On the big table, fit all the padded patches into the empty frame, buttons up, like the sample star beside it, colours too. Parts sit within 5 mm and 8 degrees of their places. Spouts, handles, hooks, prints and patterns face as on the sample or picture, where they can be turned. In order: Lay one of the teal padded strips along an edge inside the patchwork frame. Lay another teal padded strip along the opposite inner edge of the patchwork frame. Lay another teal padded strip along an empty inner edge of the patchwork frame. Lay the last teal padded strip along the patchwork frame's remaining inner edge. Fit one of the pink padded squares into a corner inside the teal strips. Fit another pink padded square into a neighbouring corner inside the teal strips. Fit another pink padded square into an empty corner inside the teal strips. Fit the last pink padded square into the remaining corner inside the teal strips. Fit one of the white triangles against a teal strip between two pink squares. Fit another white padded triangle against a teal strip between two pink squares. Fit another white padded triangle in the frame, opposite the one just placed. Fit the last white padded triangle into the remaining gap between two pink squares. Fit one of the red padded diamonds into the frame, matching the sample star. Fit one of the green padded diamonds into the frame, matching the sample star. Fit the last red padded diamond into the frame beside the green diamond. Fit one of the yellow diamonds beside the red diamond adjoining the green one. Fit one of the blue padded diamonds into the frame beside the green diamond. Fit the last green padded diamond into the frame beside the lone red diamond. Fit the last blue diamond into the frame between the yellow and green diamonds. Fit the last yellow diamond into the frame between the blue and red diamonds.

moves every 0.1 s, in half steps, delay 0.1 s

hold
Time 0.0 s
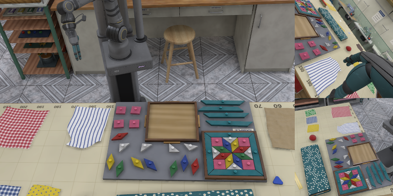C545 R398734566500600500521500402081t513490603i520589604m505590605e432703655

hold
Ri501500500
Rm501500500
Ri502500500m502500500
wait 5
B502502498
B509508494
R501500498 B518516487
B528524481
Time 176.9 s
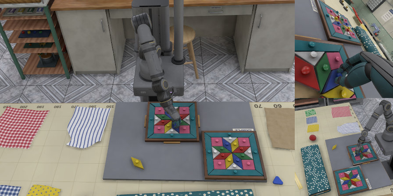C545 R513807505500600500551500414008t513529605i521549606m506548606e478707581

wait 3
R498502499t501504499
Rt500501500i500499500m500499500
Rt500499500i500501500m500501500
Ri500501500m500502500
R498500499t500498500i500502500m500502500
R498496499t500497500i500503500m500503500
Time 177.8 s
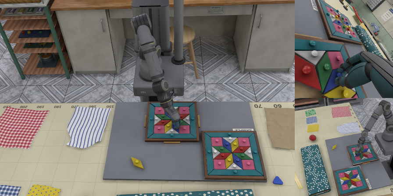C545 R513808505500600500551500414010t513528605i521551606m506550606e478708580

R498482499t500494500i500506500m500507500
R497468496i499504499m500505499
R488464488500502500500t500498499
R475470474i499500500m499500500
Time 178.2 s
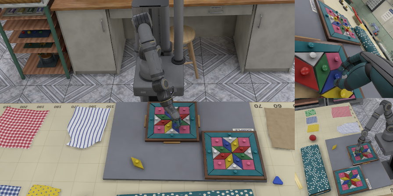C545 R513805505500600499551500414020t513523605i520555605m506555605e479707582

R450474448500504500500
R428476424501504498500t500501500
R414480408500506500500
R409488404500506500500
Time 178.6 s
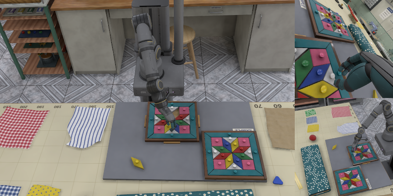C545 R505801496500600500549500413019t513524604i520555606m505555606e478707581

R409494404500506500500e476534441
R407496403500506500500
R409500404
R409502404499504502500
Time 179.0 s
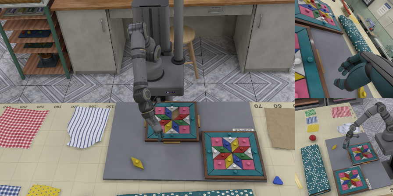C545 R490799480500600500546500411018t513524604i520555606m505555606e474713571

R409506404499506502500
R410508407498506499500
R417510415498506499500
R429514427
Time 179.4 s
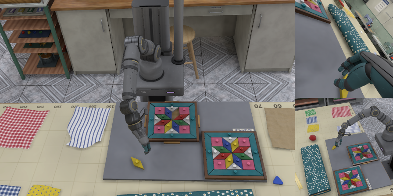C545 R475801464500600501544500410018t513524604i520555606m505555606e469723560

R452522447497504501500
R471530468
R487526485
hold
